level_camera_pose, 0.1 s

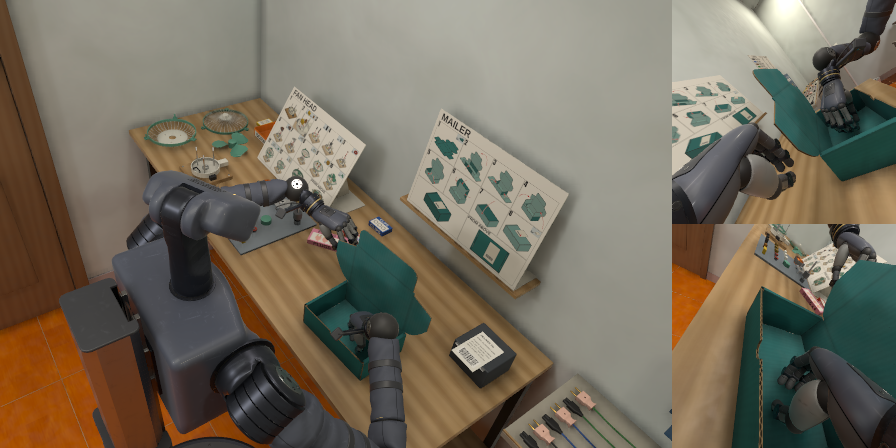R 167 1195 888, 0 100 0, -21 0 98, 22, tips 15 29 122, 21 66 124, 4 67 124, -13 70 121, -28 73 109. L 123 1086 1124, 43 85 -32, -68 53 51, 5, tips 15 -35 125, 21 -55 126, 4 -56 126, -13 -60 121, -28 -60 109. Base. Camera 1211, 6 66 75, 100 -9 0
R542799472500600500479500598022t500500500i500500500m500500500r500500500l500500500 L531771531543585468432553551005t500500500i500500500m500500500r500500500l500500500 B500500500

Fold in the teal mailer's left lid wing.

R542804471500600498479502598026t500498501i500502501m500502501r500499500 L534772526542585467434553553000t500495500i500505500m500506500r500505500l500505500
